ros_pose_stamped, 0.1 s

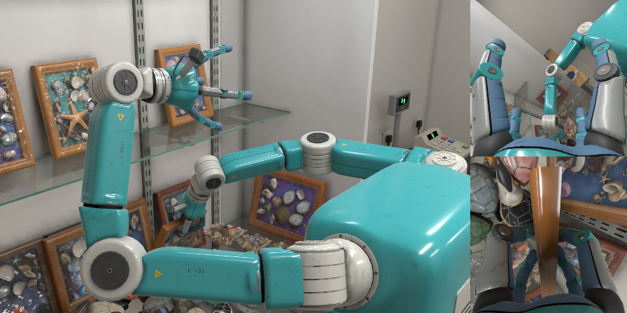R 638 0 173, 51 1 -86, 61 -71 36, 29, tips 0 -27 122, 15 0 121, 0 15 121, -28 0 122. L 310 195 635, -20 -97 -15, -98 21 -2, 126, tips 0 73 123, 73 0 123, 0 -73 123, -73 0 123. Camera -346 929 837, 61 -72 -32, -76 -65 1
right_pose: {position: {x: 0.6375, y: 0.0002, z: 0.1727}, orientation: {x: 0.891, y: 0.369, z: 0.246, w: 0.098}}
right_gripper: {position: 0.0289}
right_thumb: {thumb_x: 0.0000, thumb_y: -0.0274, thumb_z: 0.1225}
right_index: {index_x: 0.0146, index_y: 0.0000, index_z: 0.1209}
right_middle: {middle_x: 0.0000, middle_y: 0.0148, middle_z: 0.1210}
right_ring: {ring_x: -0.0280, ring_y: 0.0000, ring_z: 0.1219}
left_pose: {position: {x: 0.3101, y: 0.1952, z: 0.6349}, orientation: {x: 0.471, y: -0.593, z: 0.417, w: 0.504}}
left_gripper: {position: 0.1261}
left_thumb: {thumb_x: 0.0000, thumb_y: 0.0727, thumb_z: 0.1231}
left_index: {index_x: 0.0728, index_y: 0.0000, index_z: 0.1231}
left_middle: {middle_x: 0.0000, middle_y: -0.0728, middle_z: 0.1231}
left_ring: {ring_x: -0.0728, ring_y: 0.0000, ring_z: 0.1231}

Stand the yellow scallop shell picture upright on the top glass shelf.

right_pose: {position: {x: 0.6374, y: -0.0002, z: 0.1732}, orientation: {x: 0.892, y: 0.368, z: 0.246, w: 0.097}}
right_gripper: {position: 0.0100}
right_thumb: {thumb_x: 0.0000, thumb_y: -0.0066, thumb_z: 0.1125}
right_index: {index_x: -0.0063, index_y: 0.0000, index_z: 0.1051}
right_middle: {middle_x: 0.0000, middle_y: -0.0062, middle_z: 0.1051}
right_ring: {ring_x: -0.0020, ring_y: 0.0000, ring_z: 0.1089}
left_pose: {position: {x: 0.3105, y: 0.1951, z: 0.6348}, orientation: {x: 0.471, y: -0.593, z: 0.417, w: 0.503}}
